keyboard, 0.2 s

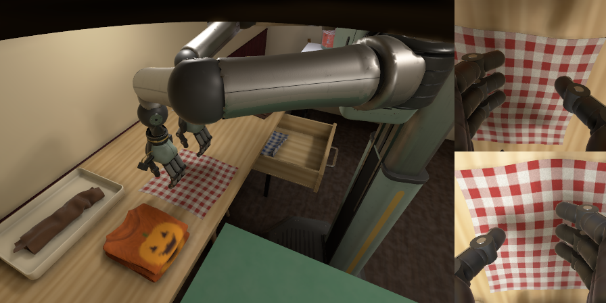R -119 581 724, 0 100 1, 91 0 -42, 49, tips 0 -34 145, 23 33 147, 0 33 147, -23 33 147. L -192 576 568, -1 100 0, -91 -1 42, 49, tips 0 34 145, 23 -33 147, 0 -33 147, -23 -33 147. Base. Camera 1446, 0 64 77, 100 -1 0

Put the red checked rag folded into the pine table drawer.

R> d1 r1 w1 L> d1 r1 w1 B -1 0 0.0
